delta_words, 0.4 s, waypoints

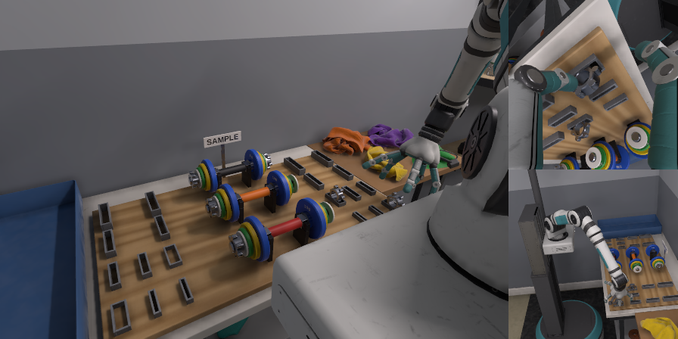R 429 464 716, -38 90 -21, -80 -43 -42, 158, tips 0 -41 144, 78 -25 147, 69 95 129, -69 94 129, -78 -25 147. Base. Camera 561, 1 50 87, 100 -1 0

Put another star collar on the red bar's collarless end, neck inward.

R down 2 tipaway 0t500500501i500500500m500500500r500500500l500500500 B500500500
